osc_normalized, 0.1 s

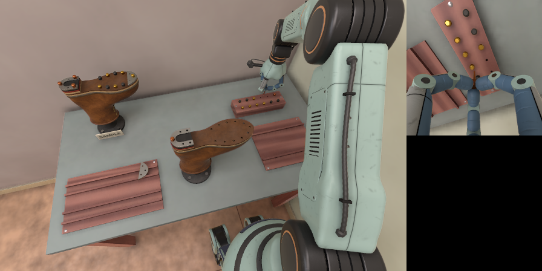R 548 -209 125, 0 0 -100, 57 -82 0, 6, tips 0 -11 132, 8 6 132, -11 5 132. Base. Head -14 60. Camera 38 194 747, 49 -12 -86, -24 -97 0

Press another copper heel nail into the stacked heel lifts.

[-0.061, 0.111, 0.074, 0.006, 0.002, 0.031, 0.77, 0.000, 0.012, -0.019, -0.016, -0.006, -0.028, 0.013, -0.006, -0.028, 0.000, 0.000, 0.000, 0.000, 0.000]
